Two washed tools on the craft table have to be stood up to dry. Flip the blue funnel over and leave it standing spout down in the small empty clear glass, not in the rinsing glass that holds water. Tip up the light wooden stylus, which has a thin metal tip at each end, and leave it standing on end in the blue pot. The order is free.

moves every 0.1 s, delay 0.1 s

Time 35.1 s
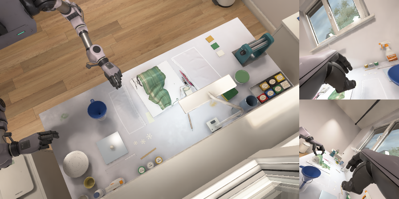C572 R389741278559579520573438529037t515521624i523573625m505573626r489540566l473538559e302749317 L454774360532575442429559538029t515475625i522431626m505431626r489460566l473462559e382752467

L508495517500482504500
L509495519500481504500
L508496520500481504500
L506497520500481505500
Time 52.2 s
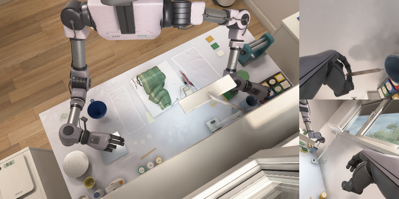C572 R466741274561579487578438487037t515521624i523573625m505573626r489540566l473538559e412749351 L666767346580549534450525583000t516465608i521446610m505456566r488459559l473461554e613709422

Lm500500501
Li500503498r500500501l500500501
hold
hold
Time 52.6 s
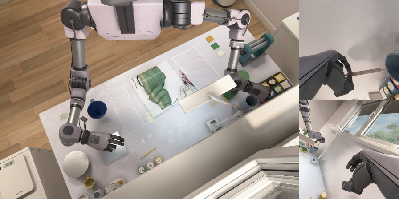C572 R466741274561579487578438487037t515521624i523573625m505573626r489540566l473538559e412749351 L666767346581549533450526583000t516465609i521446610m505456567r488459560l473461554e612710422

L503504500
L506510500501500500500
L507520499502501500500
L507529498502501500500
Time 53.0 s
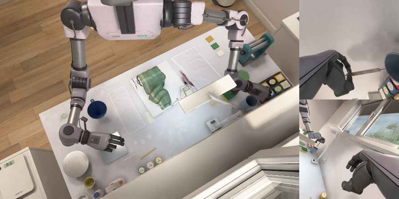C572 R466741274561579487578438487037t515521624i523573625m505573626r489540566l473538559e412749351 L669771346581548534450525583000t516465609i521446610m505456567r488459560l473461555e608718423

L505534498502501500500t501496498
L503535499i500504498
L500534500t501495498m500500499r500500499l500500499
L497530499500501501500i499505497m500500498r500499498l500499498
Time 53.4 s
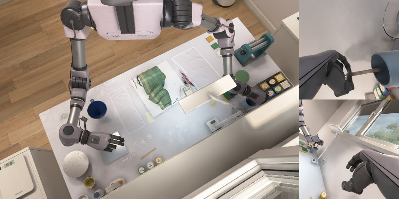C572 R466741274560579487578438487037t515521624i523573625m505573626r489540566l473538559e412749351 L670784345581548535451523584000t516465608i521446610m505456567r488459560l473461555e597734420

L496524499t501494497m500500497r500499497
L498517499500501500500t501496498i500504498m500499498l500499498
L500510500500501500500t501497499i500503499m500499500r500501500l500501500
L500506500m500500502r500501502l500501501
